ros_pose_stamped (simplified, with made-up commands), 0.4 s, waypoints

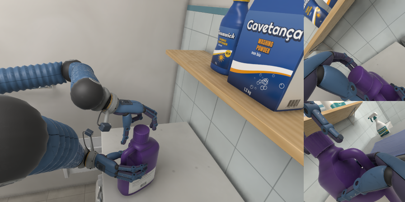R 760 6 148, 95 28 -10, 28 -96 0, 83, tips 17 4 147, 23 101 143, 5 103 143, -11 103 138. L 764 -7 270, 29 7 -95, -93 -22 -30, 100, tips 15 21 140, 24 -95 142, 6 -93 142, -9 -32 66. Camera 646 -496 675, 26 84 -48, 96 -25 8
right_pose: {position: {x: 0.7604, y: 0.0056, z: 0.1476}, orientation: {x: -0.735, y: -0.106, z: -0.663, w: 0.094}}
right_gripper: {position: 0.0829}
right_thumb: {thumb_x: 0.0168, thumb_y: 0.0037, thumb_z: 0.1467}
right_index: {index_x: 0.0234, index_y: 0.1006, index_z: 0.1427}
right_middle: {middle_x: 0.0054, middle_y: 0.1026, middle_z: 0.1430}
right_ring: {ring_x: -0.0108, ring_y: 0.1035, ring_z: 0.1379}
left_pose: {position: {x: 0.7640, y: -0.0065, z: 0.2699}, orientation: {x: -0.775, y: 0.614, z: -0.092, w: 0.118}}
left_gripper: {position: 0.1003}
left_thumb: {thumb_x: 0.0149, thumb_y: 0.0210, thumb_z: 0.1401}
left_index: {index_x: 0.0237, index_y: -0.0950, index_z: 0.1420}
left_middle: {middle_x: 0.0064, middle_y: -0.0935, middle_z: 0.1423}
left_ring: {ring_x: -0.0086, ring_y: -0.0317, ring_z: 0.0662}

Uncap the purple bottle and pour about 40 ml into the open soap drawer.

right_pose: {position: {x: 0.7607, y: 0.0051, z: 0.1478}, orientation: {x: -0.735, y: -0.106, z: -0.663, w: 0.095}}
right_gripper: {position: 0.0679}
right_thumb: {thumb_x: 0.0202, thumb_y: 0.0566, thumb_z: 0.1425}
right_index: {index_x: 0.0184, index_y: 0.0596, index_z: 0.1377}
right_middle: {middle_x: 0.0058, middle_y: 0.0804, middle_z: 0.1406}
right_ring: {ring_x: -0.0097, ring_y: 0.0921, ring_z: 0.1387}
left_pose: {position: {x: 0.7648, y: -0.0056, z: 0.2685}, orientation: {x: -0.699, y: 0.700, z: -0.102, w: 0.103}}
left_gripper: {position: 0.0964}
left_thumb: {thumb_x: 0.0150, thumb_y: 0.0176, thumb_z: 0.1414}
left_index: {index_x: 0.0239, index_y: -0.0947, index_z: 0.1423}
left_middle: {middle_x: 0.0065, middle_y: -0.0940, middle_z: 0.1421}
left_ring: {ring_x: -0.0086, ring_y: -0.0321, ring_z: 0.0695}
